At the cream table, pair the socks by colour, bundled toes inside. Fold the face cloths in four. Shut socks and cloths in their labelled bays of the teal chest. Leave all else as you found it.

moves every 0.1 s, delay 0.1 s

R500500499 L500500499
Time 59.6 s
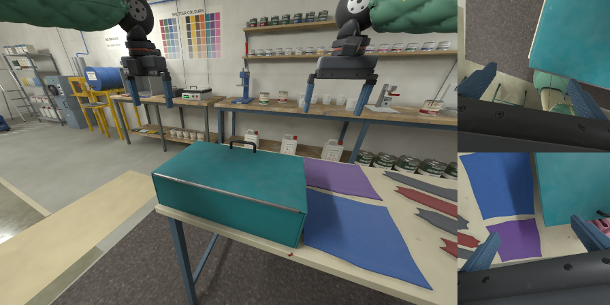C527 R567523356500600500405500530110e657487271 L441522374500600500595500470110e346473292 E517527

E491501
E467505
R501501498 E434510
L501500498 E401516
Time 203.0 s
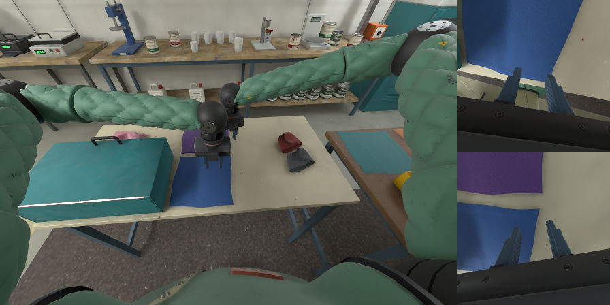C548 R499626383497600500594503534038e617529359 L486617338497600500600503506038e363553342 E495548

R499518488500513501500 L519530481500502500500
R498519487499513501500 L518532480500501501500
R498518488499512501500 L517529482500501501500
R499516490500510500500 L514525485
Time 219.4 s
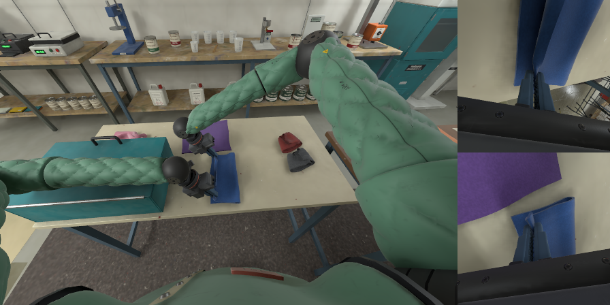C548 R483648378553585503585447504004e561535373 L485648326552585503585448504004e334588306 E495548

hold
hold
hold
L502501499
R502501499 L503501499
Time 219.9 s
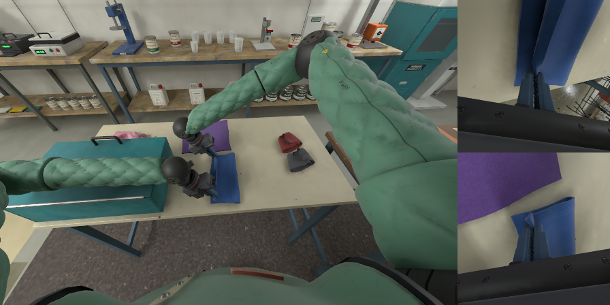C548 R483648378553585503584447504004e560535373 L485648326553585503585447504004e333588305 E495548

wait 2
L501500499
hold
R502500499500500500510 L501500499500500500510
R502499499500500500509 L500500499500500500509
R501499499500500500520 L500500499500500500520
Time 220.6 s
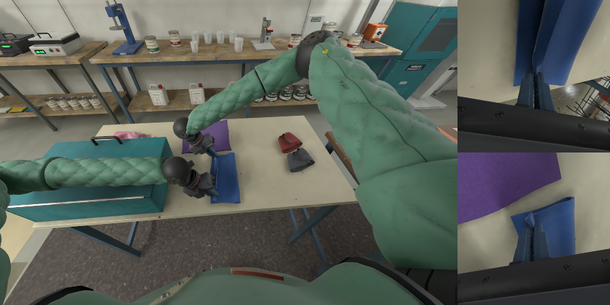C548 R483648378553585503584447505004e561535373 L486648326553585503585447504004e334588306 E495548

hold
hold
hold
hold
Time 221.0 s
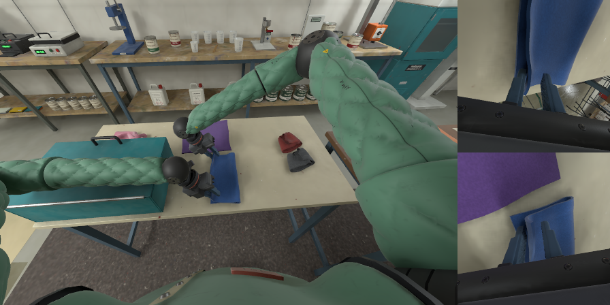C548 R483647378553585503584447505024e561535373 L486647326553585503585447504024e334588305 E495548

hold
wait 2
R500500499500500503500 L500501499500500502500
R499501499499500506500 L499502499500500505500
R497502499499500509500 L497502499500500509500
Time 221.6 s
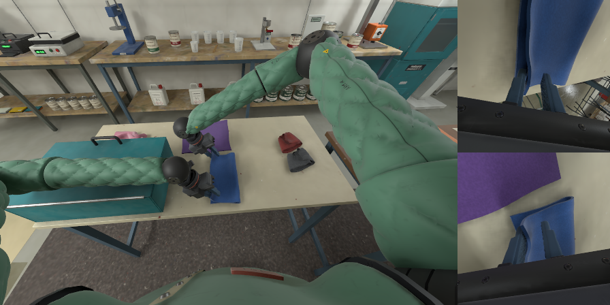C548 R483647378552585503585448505024e562535373 L486647326552585503585448505024e334588306 E495548

R494502499499501511500e516504500 L495502498500499511500
R492502499499501513500 L493502498499499513500
R490503498499500515500 L490503498499500515500
R489503498500500517500 L488503499499500516500
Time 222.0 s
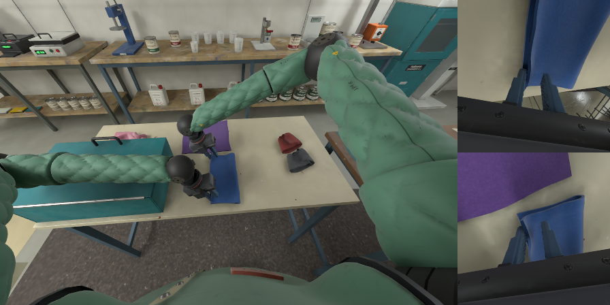C548 R480649378539592501592461505024e569537373 L483649325539592503592461506024e338587311 E495548

R487502499500500517500 L487502498499500517500e516487524
R486502499499500516500 L486502498499500517500
R486501498499500516503 L486501498499500517503
R488494498499500513500 L489496499499500513500
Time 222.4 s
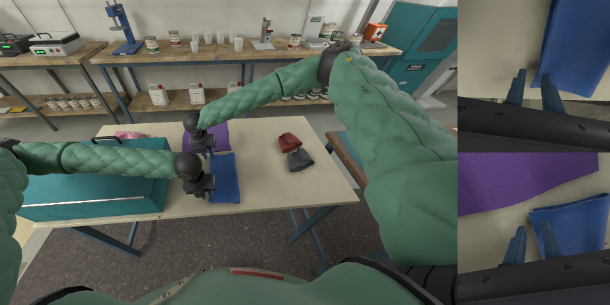C548 R474649378516599501599484505024e579541372 L477649325516599501598483506024e344581320 E495548

R492486499500500509506 L493488499499500508506
R494478499500500506500e508491498 L495480498500500506500
R497475499500499504500 L496473498500500504500
R499480499500494502500 L497473499500500502500
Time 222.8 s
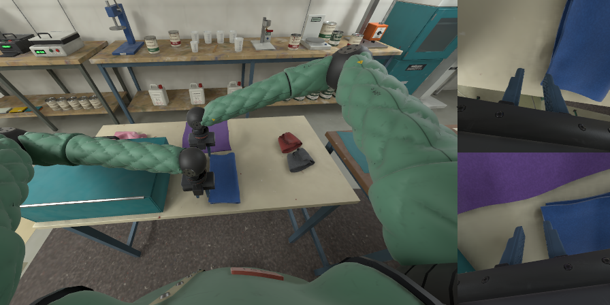C548 R470644377502600500600498505030e586542371 L473645325502600501600498506030e347577325 E495548

R501487499500488501500 L496475500
R502491500500485501500 L497477501500500501500e498482502
R503492501500484500503 L497477501500500501503
R505492501500484500500 L497477501
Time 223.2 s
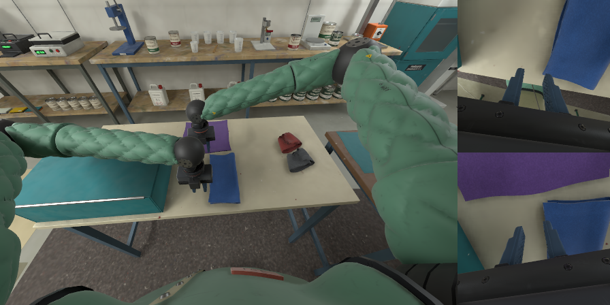C548 R470637377499600500598501520030e588538370 L471633325500600501600500506030e347570326 E495548

R506493500500484500505 L496477501
R507493500500484500500 L496477502
R508494501500484500500 L496478503
R509495501500484500500e507496498 L497477504
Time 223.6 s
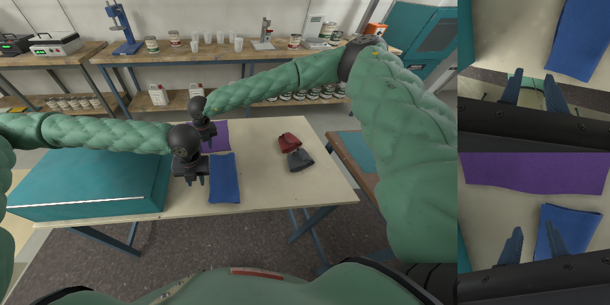C548 R472634378500600500591500542035e590536370 L469623326500600501600500506033e345563326 E495548

R511496501500484500500e509495497 L497478504
R512496502500484500500 L496478505e496483497
R514497502500484500503 L496478505500500500503
R515496502500484500500 L496478506
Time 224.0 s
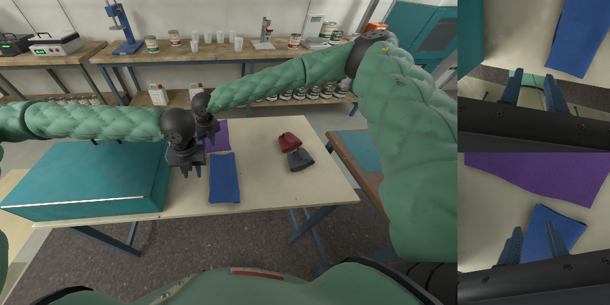C548 R476631379500600500578501562035e594534368 L467613328500600500600500506033e343556324 E495548

R516499502500484500504 L496481505
R515499503500486500500 L497481505
R513499502500488500500 L498484505
R512500501500490500500 L498488504
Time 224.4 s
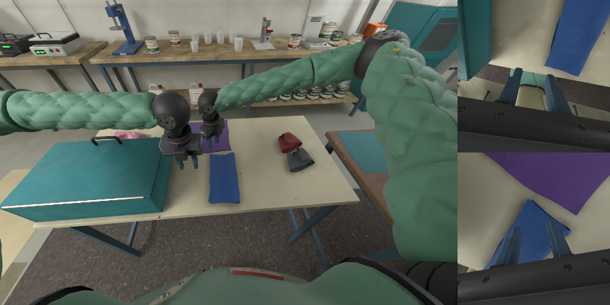C548 R482630380500600499562501579039e600534367 L465604331500600501600500506036e341551323 E495548

R509500500500493500500 L499492502
L500496500
hold
hold
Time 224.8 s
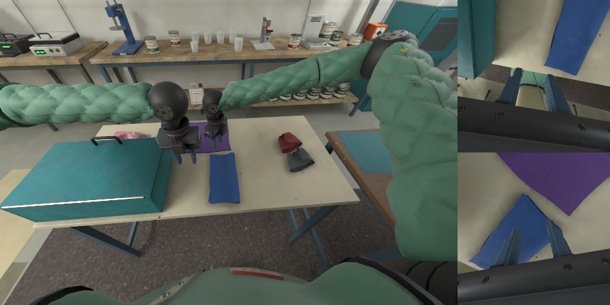C548 R485630381500600499553501585039e603534365 L464600332500600501600500506036e340549322 E495548

R502502499500498500500
R503504499500496501500
R504507499499493501500
R504508499498490500500
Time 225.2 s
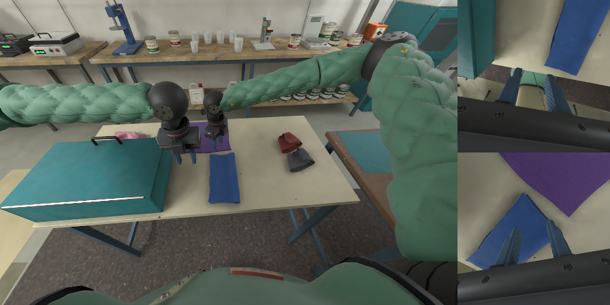C548 R486631381499600499550501587039e604534365 L464600332500600501600500506036e340549322 E495548

R505510498497488500500
R505512498497487501500
R505513498497486501500
R504513498497486501500
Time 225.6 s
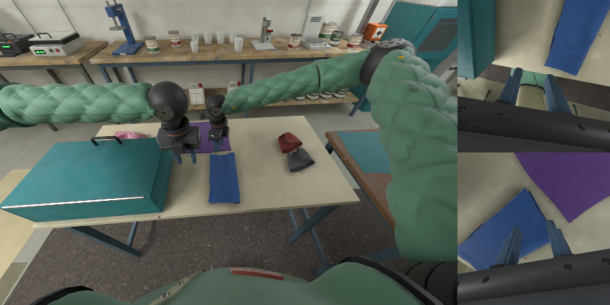C548 R488636380499600495533505594039e605538365 L465600332500600501600500506036e340549322 E495548

R504513498497486500500 L500500499
R503513498497487500500e496508502
R502513498497487501500e495508502
R501513499497488501500
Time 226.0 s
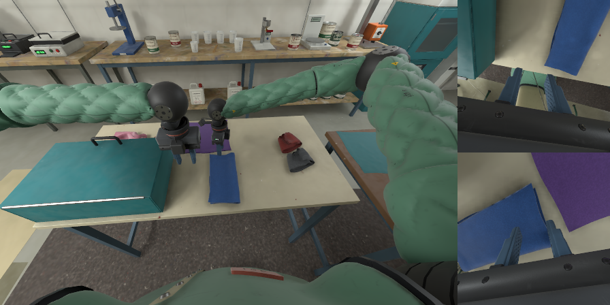C548 R489641380500599490513510599039e605542365 L464601332500600501600500506036e340549322 E495548

R501514499498491501500
R501514499499493501500
R501513499499494501500
R500511499499495501500
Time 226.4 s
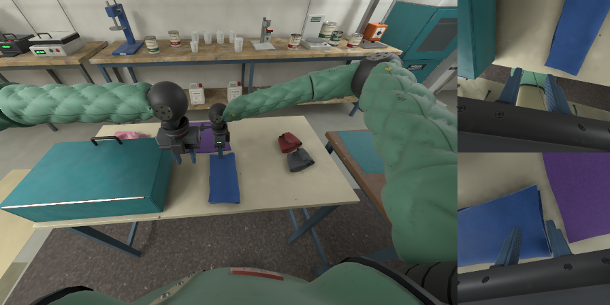C548 R489647380500599487500513599039e604546366 L464600332500600501600500506036e340549322 E495548

R500508499500496500500
R501507499500497500500
hold
hold
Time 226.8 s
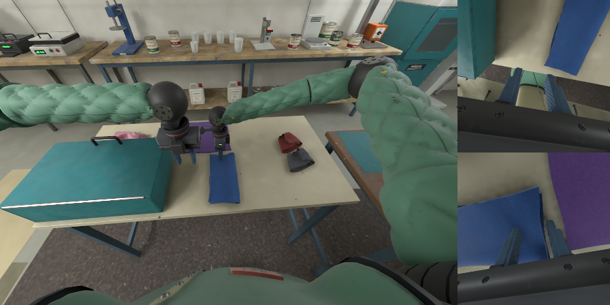C548 R489650380501599486494514599039e603548366 L464600332500600501600500506036e340549322 E495548

hold
R500501499
R500502499
R501503499
R501504499
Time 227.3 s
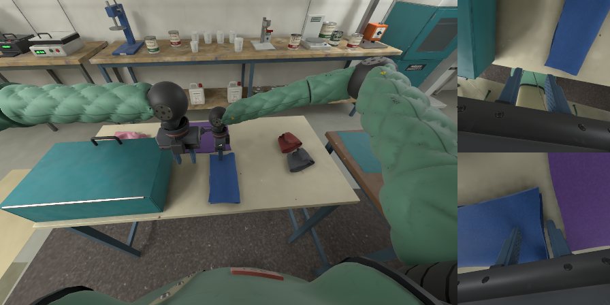C548 R489651380501599486495514599039e603548366 L464600332500600501600500506036e340549322 E495548

R501504499
R501503498
R501503498
R500503499
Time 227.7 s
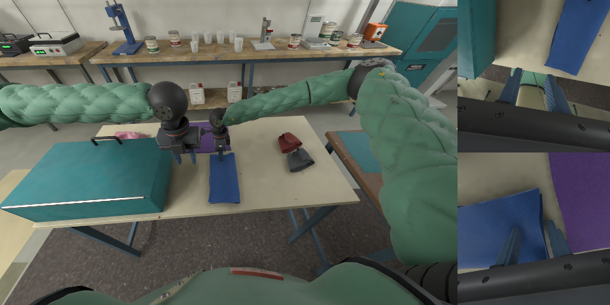C548 R489652380501599486495514599039e603549366 L464600332500600501600500506036e340549322 E495548

R500503498500500500494
R500503497
R501503495500500500490
R501503495
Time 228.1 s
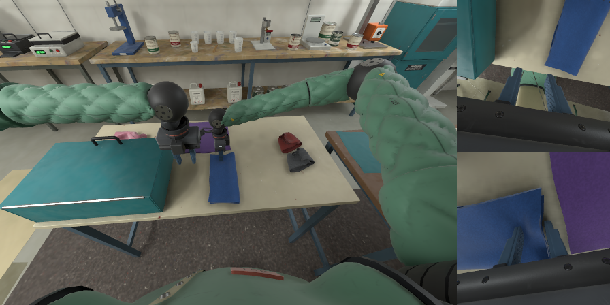C548 R489652379501599486495514599029e603549366 L464601332500600501600500506036e340549322 E495548

R501502495500500500492
R501502495
R501503496500500500495
R501503495
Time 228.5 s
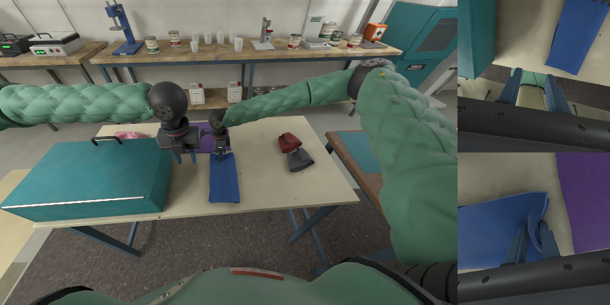C548 R489652378501599486495514599016e603549366 L464600332500600501600500506036e340549322 E495548

R501503495500500500494
R501503495
R501503496500500501494
R501502496500500501494
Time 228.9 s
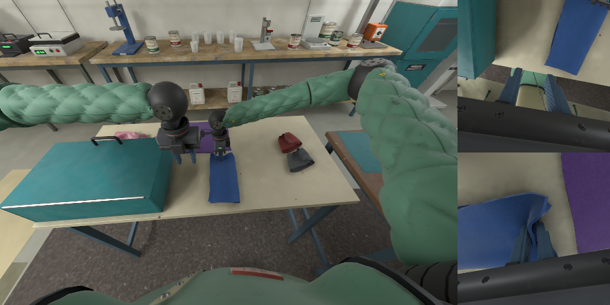C548 R489652376501599486495514599008e603549366 L464600332500600501600500506036e340549322 E495548

R501503497
hold
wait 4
R501502499 L498498500
R501500499 L494496501
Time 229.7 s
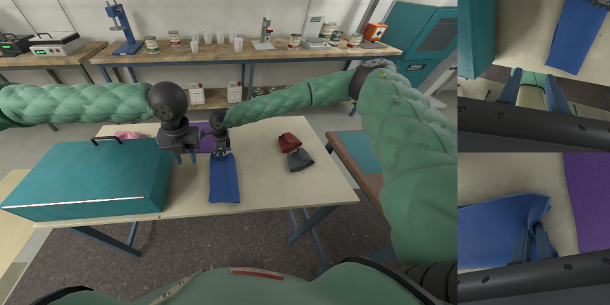C548 R489652376500599486495514599008e604550366 L464600332500600501600500506036e340549322 E495548

R501499498501500499500 L488493502
R501497498 L484490503
R500495497501500500500 L481488504
R501494497501500500500 L480488506499499500500
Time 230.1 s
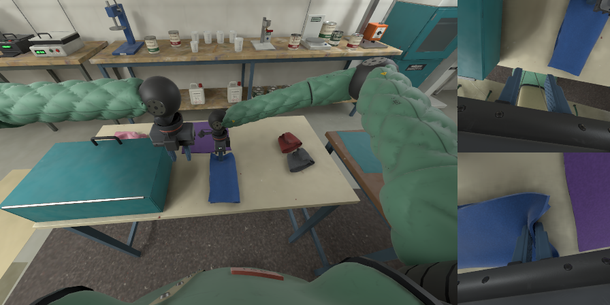C548 R489651376501599487495513599007e604549366 L460597333500600501600500506036e336547317 E495548

R501493497502500500500 L480488507
R501493497 L480488508
R501493497501500500500 L481489509e488494483
R501492496501500500500 L483490510e489494485
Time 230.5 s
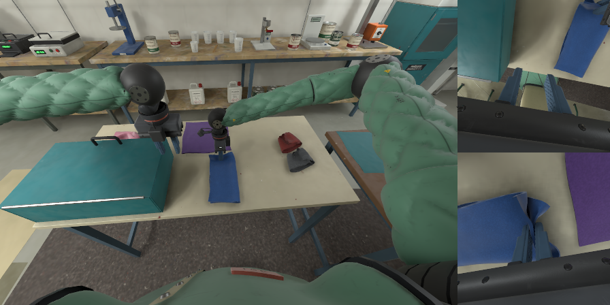C548 R489648375501599489495511599007e605547366 L451592337500600500600500507036e329545309 E495548

R501492496502500500500 L484492512e491494487
R501492496503500500500 L485492513e494497490
R501492494503500500500 L484492515500499501500
R501492493503500500500 L484492516
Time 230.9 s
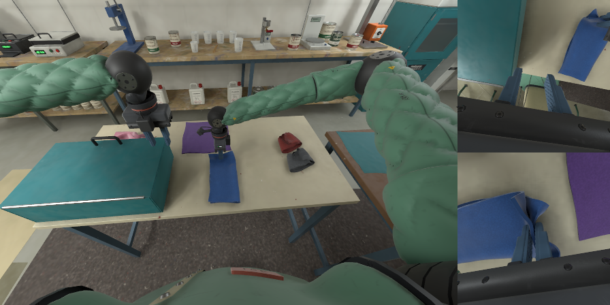C548 R489644374501600491495509599007e605544366 L443588342500600500600500507036e325543303 E495548

R501491492503500500500 L484492518
R501491491503500500500 L486494518
R501491491503500501500 L487494519501499500500
R502492490503500501500 L489495518
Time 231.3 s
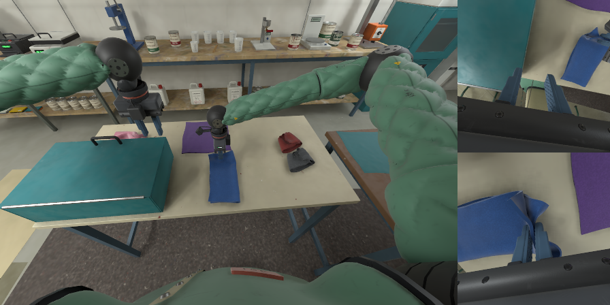C548 R490640371501600496495504600007e606541365 L436585350500600499600500508036e323542299 E495548

R502492489503500500500 L491497518
R502492489503500500500 L493498517
R501494489504501500500e499492500 L495500515
R502494488504501500500e498491500 L497500514
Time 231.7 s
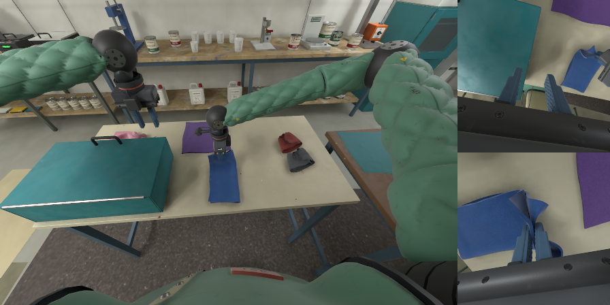C548 R490637366501600500495500600007e607538364 L432583358500600500600500508036e322543299 E495548

R501494486505500500500 L497500514500500500500
R502495485505500501500 L497500514
R502496484505500501500 L498501512
R502496483504500500500 L498500512
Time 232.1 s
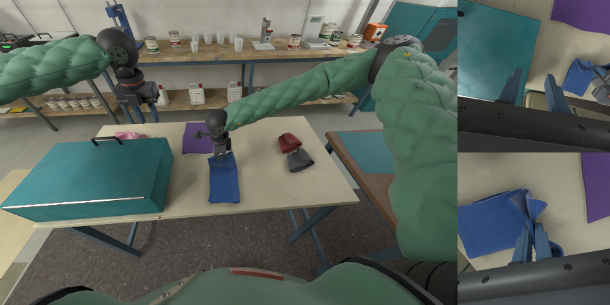C548 R490635361500600507496493600007e607536364 L430584364500600500600500508036e323543300 E495548

R502496483504500500500 L498500511
R502497486504501500500 L499500509
R502498489 L500500506
R501499492502500500500 L501500503
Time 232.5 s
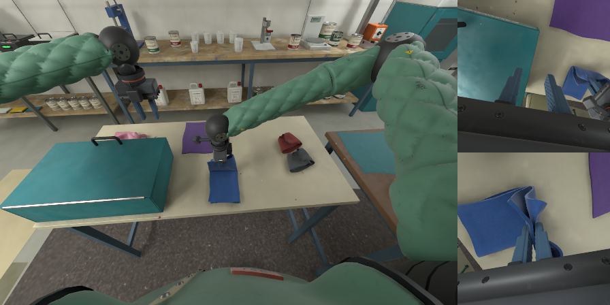C548 R490633355500599512496488599007e607534364 L429584369500600500600500508036e324543302 E495548

R501500495 L501500501
hold
hold
hold
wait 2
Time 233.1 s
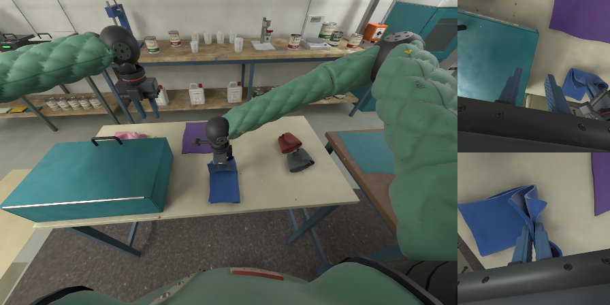C548 R491633353500599514496486599006e606534364 L429584370500600500600500508036e324544302 E495548

R501500497501500501500
R501501494502500501500e498498500
R502501490503500500500 Le502497502
R502502488504500500500
R502503486505500501500
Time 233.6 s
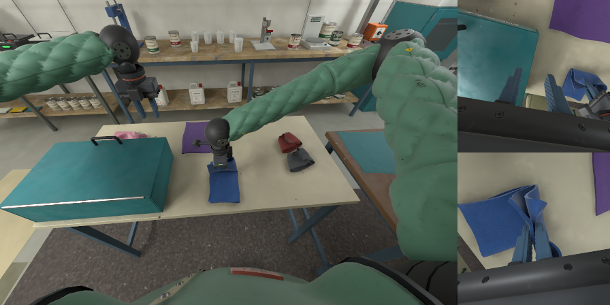C548 R491632351500599516496484599006e606533364 L429583370500600500600500508036e324543302 E495548

R502504484506500501500
R502504484506501501500
R502505484506501501500
R502505485506500500500
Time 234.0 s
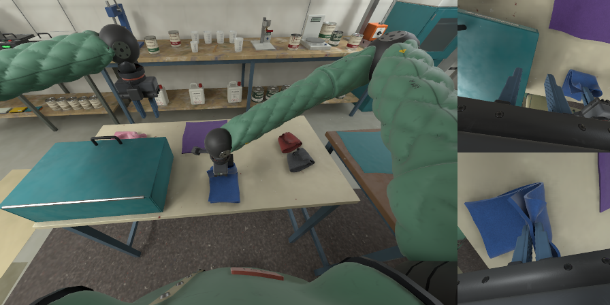C548 R491633345499597524497476597006e604534366 L429583370500600500600500508036e324542302 E495548

R502505485506500500500
R501506486506500501500e489505504
R502507486506500501500e489506504
R502508486506501500500e486508505
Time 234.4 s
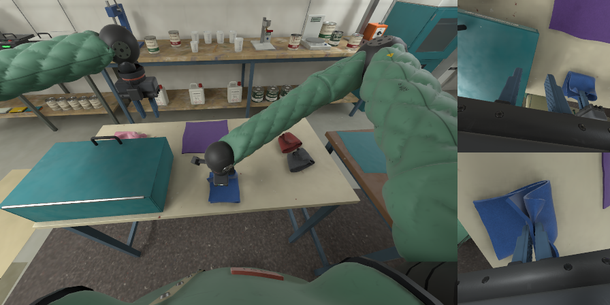C548 R491636339498595532497468595006e599537367 L429583370500600500600500508036e324542302 E495548

R502509486506501500500
R501510487506500501500
R502511487507500501500
R502512487507500500500
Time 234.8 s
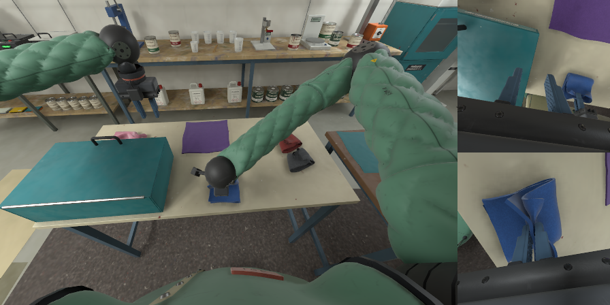C548 R492639334498592540498460592006e594541369 L429583370500600500600500508036e324542302 E495548

R501511490507500500500
R501511491507500500500
R502510492506500501500
R501508494505500501500
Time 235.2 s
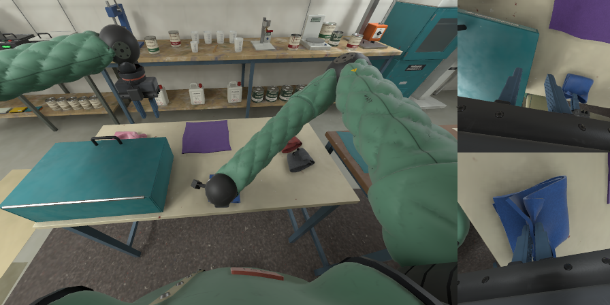C548 R492644329497587549498451587006e586548371 L429583370500600500600500508036e324542302 E495548

R501506496504500500500
R501503497
Re499497501
hold
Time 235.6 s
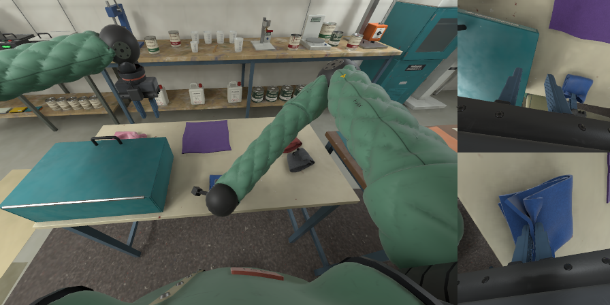C548 R492646328497585553499447585006e583552372 L429583370500600500600500508036e324542302 E495548

hold
hold
hold
R501500500500501501508
